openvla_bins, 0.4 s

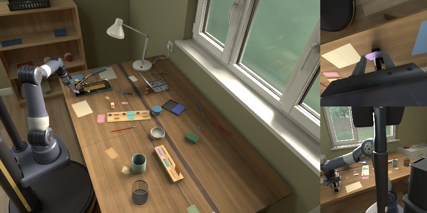R -635 -130 1754, 16 67 72, -45 -60 66, 47. Base. Camera 1929, 5 -75 -66

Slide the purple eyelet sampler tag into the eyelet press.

124 129 126 128 128 128 85 128 128 128
